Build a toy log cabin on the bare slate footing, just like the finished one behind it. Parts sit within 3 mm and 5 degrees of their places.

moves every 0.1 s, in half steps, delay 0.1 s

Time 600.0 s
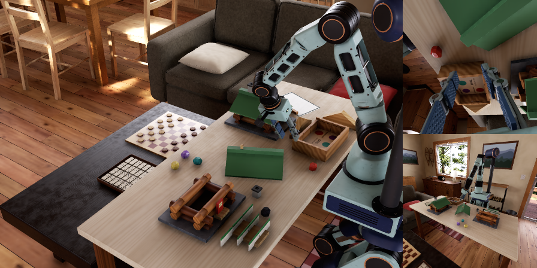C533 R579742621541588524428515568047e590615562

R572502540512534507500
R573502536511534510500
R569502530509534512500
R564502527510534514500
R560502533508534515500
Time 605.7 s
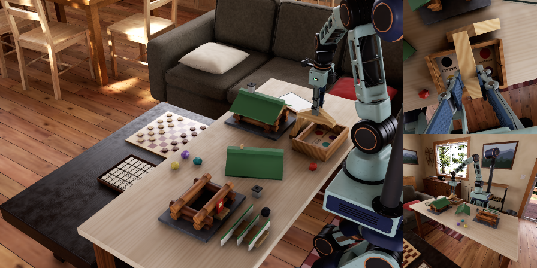C533 R602734646502600505558494582026e608611571

R415492430
R417492432500500500500
R420494433500498500500
R417494430502498500500
R417492430502500500500
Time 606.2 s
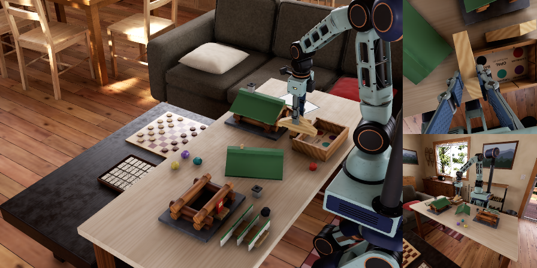C533 R579732627504600507557492582026e611609561

R417492430
R417494430500500500500
R415494432502500500500
R417494432502500500500
R417496430502498500500
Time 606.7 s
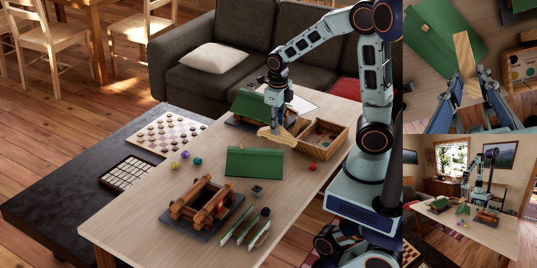C533 R555730606506599510557488581026e608609557

R417502432
R418504434500500500500
R418508434502500500500e446514482
R417508430e443518477
R417508430502500500500
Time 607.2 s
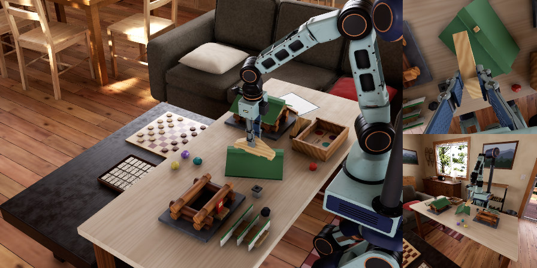C533 R532732587507599512556486582026e594612553

R418508434502498500500
R417510432502498500500
R417510432
R420512435502500500500
R427516440
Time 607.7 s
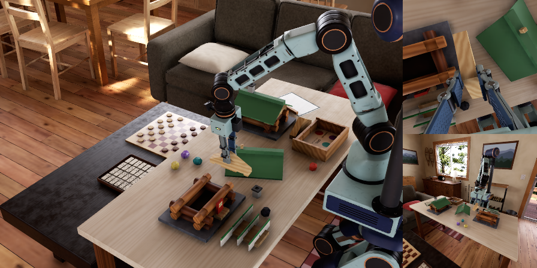C533 R512734571509599514555484582026e578620547

R448524455
R471526476
R488518493
hold
hold
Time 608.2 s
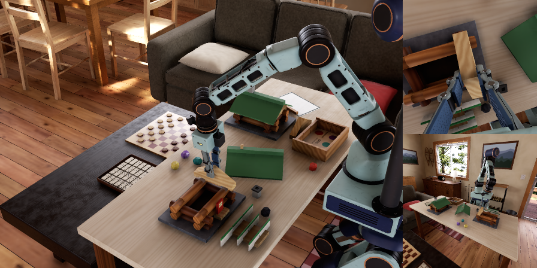C533 R502739562509599514555483582026e571625544

hold
hold
R500502500502498500500
R500506502
R500508502
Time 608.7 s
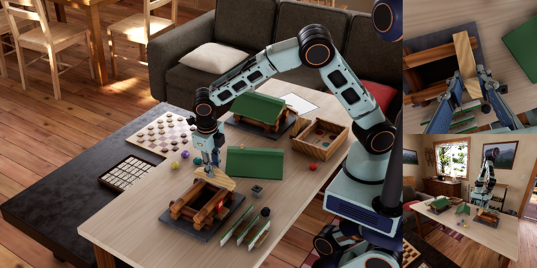C533 R502740563509598515555483582026e571625544

R500508502
R500508502500498500500
R500510500
R500506498
R499502496
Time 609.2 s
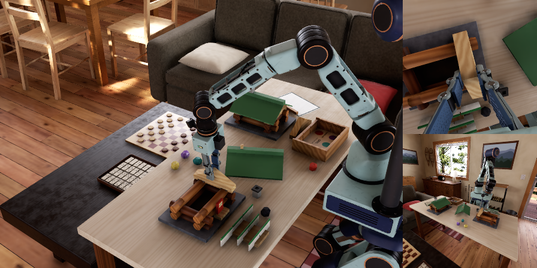C533 R502742563509598515554483582026e570626544

R500502500497500503500
R501504504491500506500
R503502505489500507500
R503502503489500507500
R503502505489500507500
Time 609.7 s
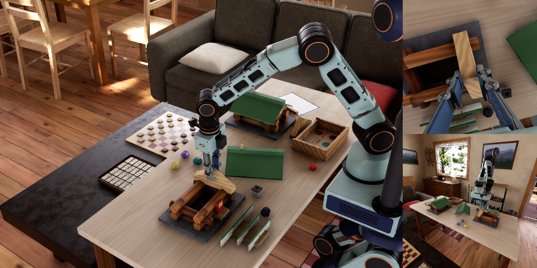C533 R503743564503600507555492583026e572624547

R503502505489500507500
R503504503491500504500
R503506503493500504500
hold
hold
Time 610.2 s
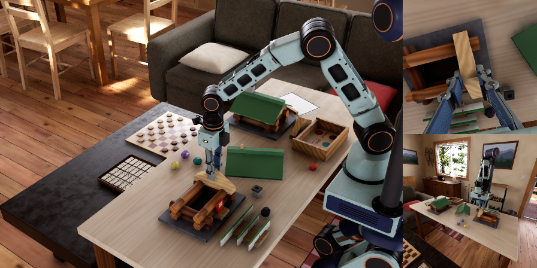C533 R503744565500600500555500584026e574623551

hold
R500504500500500500514
hold
hold
hold
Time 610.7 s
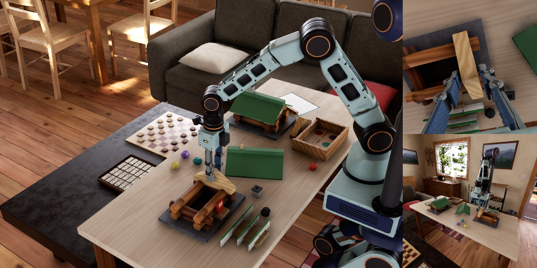C533 R503744565500600500555500584041e574623551

hold
hold
R500474500
R505448503500502500500
R522438523500512502500
R543448547500522500500
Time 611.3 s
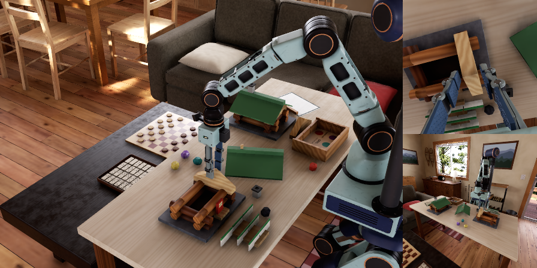C533 R505736566499600501558500582041e579619551

R562470569500530498500
R571490579500536500500
R574502583500538500500
R574502581500536500500
R574504583500536498500
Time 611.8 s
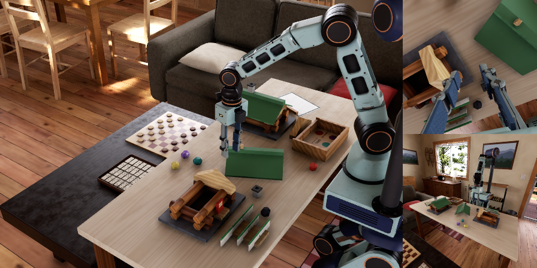C533 R524732587499600500581501559041e591614556

R574504581500538498500
R576504582500538498500
R576502582500536500500
R574502583502538500500
R574504583501538498500
